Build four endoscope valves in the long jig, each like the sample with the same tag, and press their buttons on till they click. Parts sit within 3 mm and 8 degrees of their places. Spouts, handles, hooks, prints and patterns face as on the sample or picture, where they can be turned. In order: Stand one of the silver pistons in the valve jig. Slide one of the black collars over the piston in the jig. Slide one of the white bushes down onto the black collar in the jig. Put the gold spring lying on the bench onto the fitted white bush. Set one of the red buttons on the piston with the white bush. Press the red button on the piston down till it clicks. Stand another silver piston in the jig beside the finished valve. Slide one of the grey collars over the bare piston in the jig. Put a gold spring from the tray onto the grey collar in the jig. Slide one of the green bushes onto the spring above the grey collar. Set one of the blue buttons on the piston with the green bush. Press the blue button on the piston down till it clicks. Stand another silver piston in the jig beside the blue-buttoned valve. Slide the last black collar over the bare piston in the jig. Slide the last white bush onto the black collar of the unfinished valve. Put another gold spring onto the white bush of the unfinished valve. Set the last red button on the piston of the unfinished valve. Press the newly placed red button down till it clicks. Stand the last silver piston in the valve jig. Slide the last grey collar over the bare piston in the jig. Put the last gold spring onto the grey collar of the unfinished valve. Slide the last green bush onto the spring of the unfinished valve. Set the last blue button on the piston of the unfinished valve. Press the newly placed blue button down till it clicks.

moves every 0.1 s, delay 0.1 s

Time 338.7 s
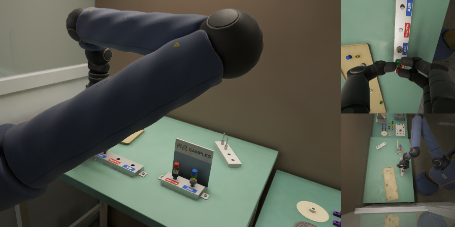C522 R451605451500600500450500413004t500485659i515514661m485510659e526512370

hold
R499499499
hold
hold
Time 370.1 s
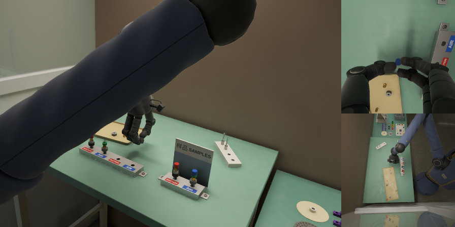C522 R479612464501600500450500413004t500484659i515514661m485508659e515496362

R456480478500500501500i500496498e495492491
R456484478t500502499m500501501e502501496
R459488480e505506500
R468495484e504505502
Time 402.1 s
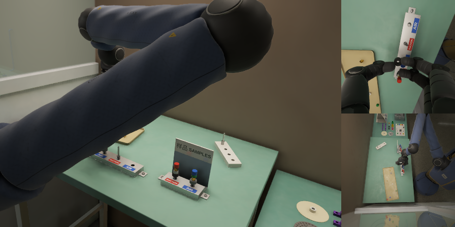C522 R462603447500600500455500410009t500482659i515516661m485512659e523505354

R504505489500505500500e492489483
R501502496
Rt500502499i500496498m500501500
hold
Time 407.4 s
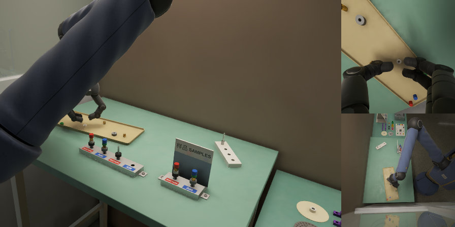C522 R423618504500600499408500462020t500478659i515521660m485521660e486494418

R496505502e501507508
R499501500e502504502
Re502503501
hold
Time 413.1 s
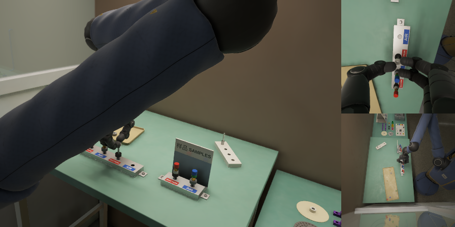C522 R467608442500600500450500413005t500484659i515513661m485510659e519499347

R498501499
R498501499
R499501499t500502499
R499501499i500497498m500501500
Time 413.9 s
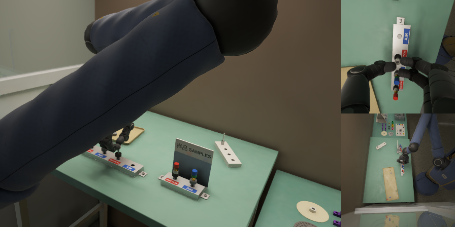C522 R466610442500600500450500413005t500484660i515513660m485511660e520500348

Rm500499499
Rm500499499
R499501499
R499505499i500496498
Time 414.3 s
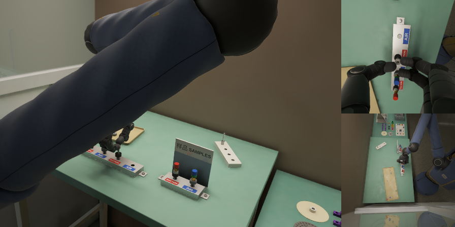C522 R466610442500600500450500413005t500485659i515514660m485511659e520500348

R499507499t500503498
R499507499m500499500
R499505499
R500504499
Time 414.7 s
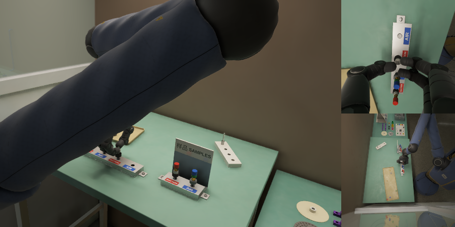C522 R466614442500600500450500413004t500485659i515514660m485510659e521502350

R500502499
R499500499
hold
Rm500501500
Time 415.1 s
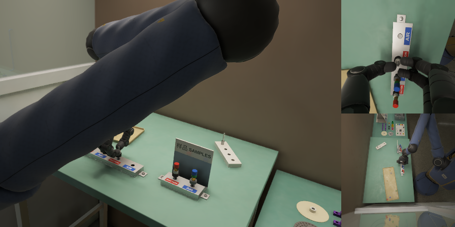C522 R466615442500600500450500413004t500485659i515514660m485510659e521502350

hold
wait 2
Rt500501499i500498499
R499499499t500501500i500499500
Rt500499500i500501500m500501500
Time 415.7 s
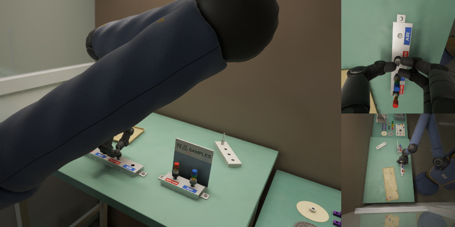C522 R466615442500600500450500413005t500484659i515514660m485510659e521502350

R499496498t500497500i500503500m500503500
R499488498t500495500i500505500m500504500
R498480501501499500500m500506500
R495476512501494500500m500505501
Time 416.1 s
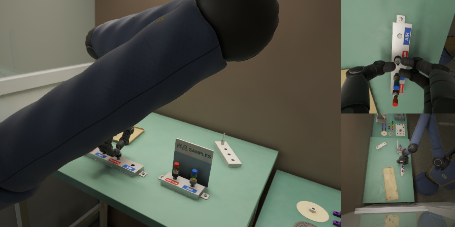C522 R466612442500600500451500413011t500481659i515517661m485513659e520500348

R490476524500488500500m500504501
R486484536500482500500e484483534
R483492543500479500500e482484542
R483499546500477500500m500501500e488496549
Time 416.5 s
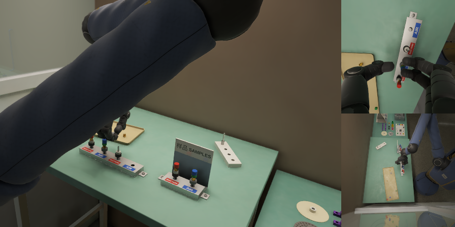C522 R461604454500600500470500405016t500479659i515519661m485518660e512492362

R483504546501477500500e492504550
R483507545501477500500e494508549
R482508545501477500500e489504547
R482509545501477500500
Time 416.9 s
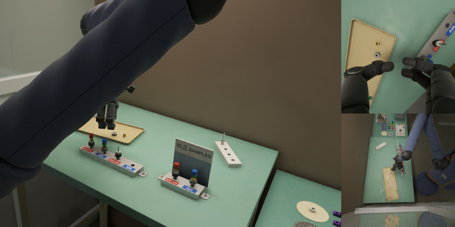C522 R453606475500600499505499400016t500479659i515519661m485518660e505492384

R482510546501477500500
R482511546502476501500
R483512546502476501500
R485512543502478500500e482509542
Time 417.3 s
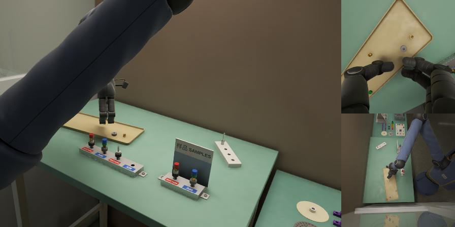C522 R445612496500600499541499409016t500479659i515519661m485518660e492489404

R486512538502481500500e494521540
R490513526501487500500e505527532
R495513514501492500500e507522521
R497508506
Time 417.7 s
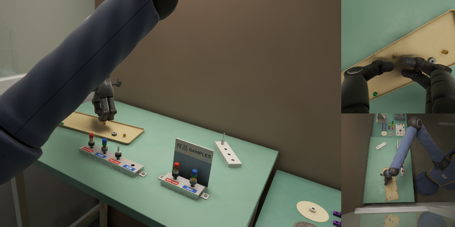C522 R439618510500600499562499422016t500479659i515519661m485518660e490497417

hold
hold
hold
hold
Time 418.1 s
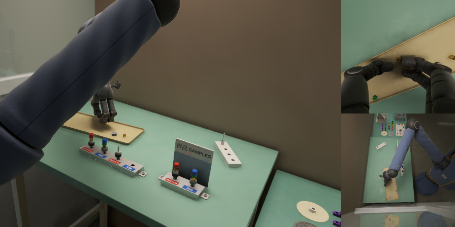C522 R439620511500600500563500423016t500479659i515519661m485518660e490498418

hold
R500504499
R501510499
R501510499
R500505499
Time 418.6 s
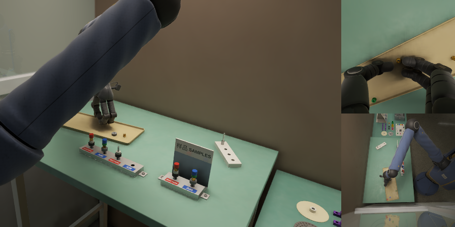C522 R439623512500600500563500423016t500479659i515519661m485518660e491500419

R499502498
R499502498
hold
Rt500501500
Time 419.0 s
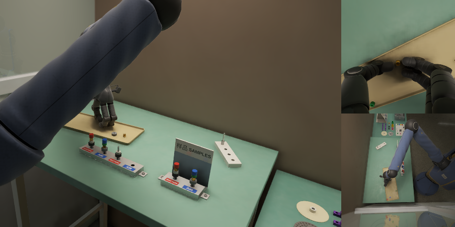C522 R439625511500600500563500423016t500480659i515519660m485519660e491500419

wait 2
R499499498t500505500i500495500m500495500
R499498498
Rt500505500i500495500
Rt500499500i500499500m500499500
Rt500500499i500499499m500499499
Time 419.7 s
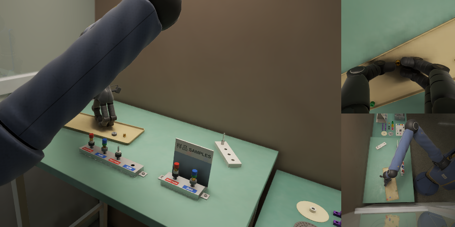C522 R439625511500600500563500423007t500484659i515514660m485514660e491500419

Rt500500499i500499499
hold
Rt500501500
Rm500501500
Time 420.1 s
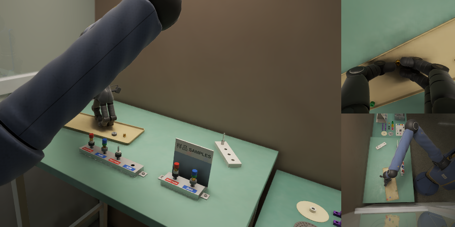C522 R439625511500600500563500423007t500484658i515513659m485513659e491500419

Rm500500501
hold
Rm500499500
Rt500501500i500499500
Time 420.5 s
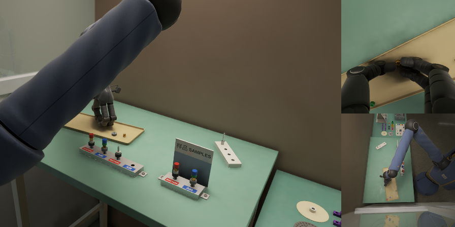C522 R439625511500600500563500423006t500485658i515513659m485514660e491500419

hold
R500497499
R500491499
R500484497
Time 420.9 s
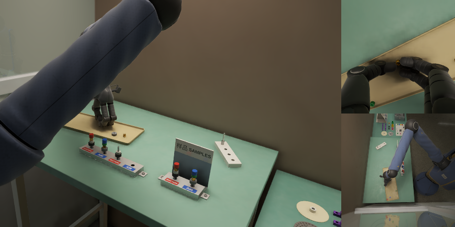C522 R439623511500600500563500423005t500485658i515513660m485513659e491499419

R503480487500505500500
R507479475500512500500
R511479464500518500500
R514481456500521500500
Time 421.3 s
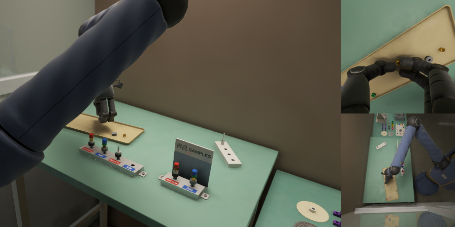C522 R443615502500600500550500413005t500485658i515513660m485513659e498498408

R516484453500523500500i500499500
R516485452499523500500e532515464
R515486453498523500500
R514487454499523500500m500499500
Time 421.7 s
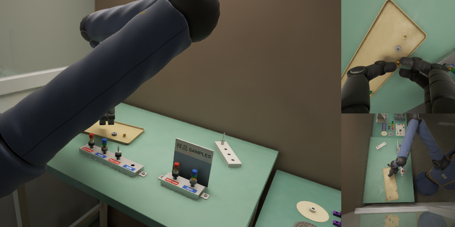C522 R450608482500600501517501401005t500485658i515513660m485513659e513504391

R514488455499522500500
R514489457498521500500
R513492459498520500500e513505466
R512495461499519499500e503490459
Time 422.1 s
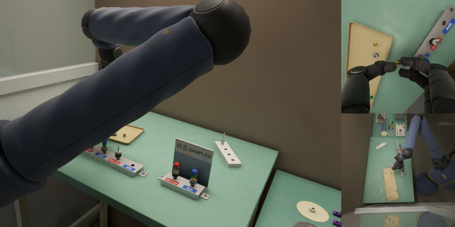C522 R457604463499600501484501401004t500485658i515513660m485512659e523509374

R511496461499519499500e494479454
R511498462499519500500e489476452
R512501465499517500500e487477453
R509505473499513500500e488482466
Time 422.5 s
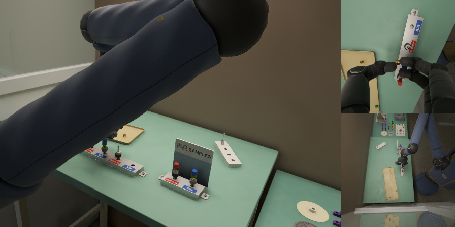C522 R463604447500600501457501410004t500485658i515513660m485512659e519499352

R505506482499508500500e496494480
R502504492500504500500e501501492
R501501497e502502498
Re502502501
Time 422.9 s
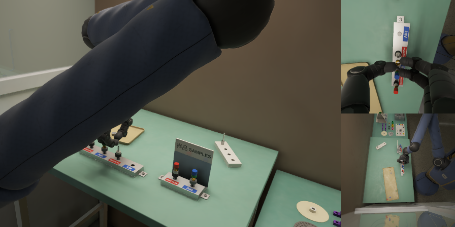C522 R465606442500600500450500413004t500485658i515513660m485512659e518497347

hold
hold
R502500498
R504502496
R503502496
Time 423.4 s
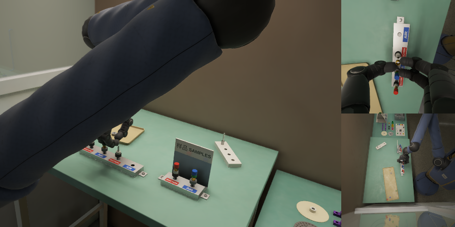C522 R466607442500600500450500413004t500485658i515513660m485512659e518498346

R502502498
R500502499
R499502499
R499501499
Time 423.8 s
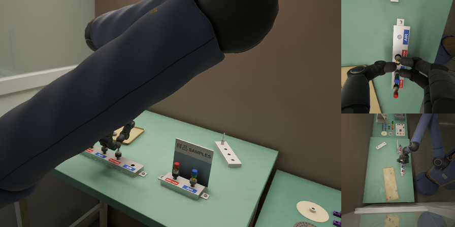C522 R467609441500600500450500413004t500485658i515513660m485512659e519499346

R499501499
R498501499
R498501499
R499501499
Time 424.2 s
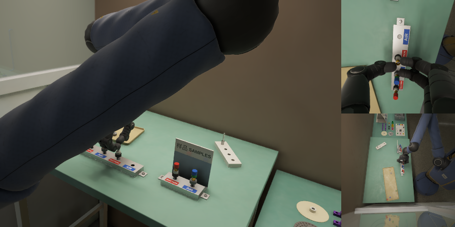C522 R467610442500600500450500413004t500485658i515513660m485512659e519499347

R500501499
hold
R499499499i500499499
hold
